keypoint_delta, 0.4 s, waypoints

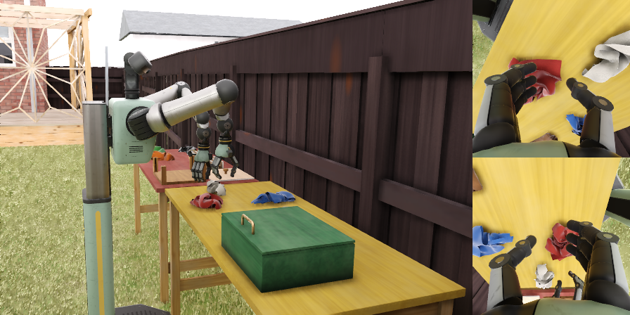R -46 450 2034, 1 100 0, -94 1 -35, 49, tips 0 -34 145, 23 33 146, 0 33 147, -23 33 147. L -166 514 2240, -2 100 -1, 55 2 84, 49, tips 0 35 145, 23 -32 147, 0 -32 147, -23 -32 147. Base. Camera 634, 0 18 98, 100 -1 0

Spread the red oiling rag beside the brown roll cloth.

R500500500504500501496500498t500499500i500500500m500500500r500501500 L502541490495500487504499508t500493500i500507500m500507500r500507500 B500500500
